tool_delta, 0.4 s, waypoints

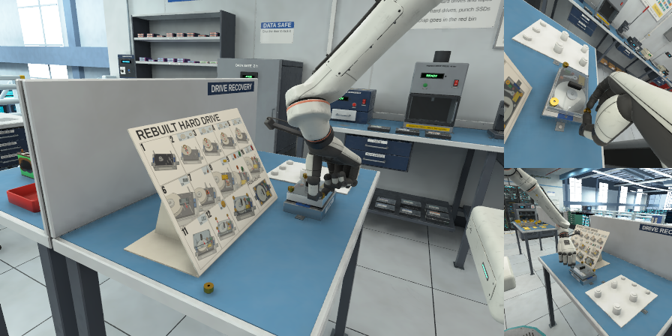R 202 317 738, 3 100 2, 70 -4 71, 2, tips 24 49 154, 26 83 156, 9 62 104, -14 57 92, -30 56 84. Base. Camera 369, 1 31 95, 100 -4 0

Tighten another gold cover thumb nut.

R500500500500499524498t503526487i505476486m500500492r500500493l501501494 B500500500
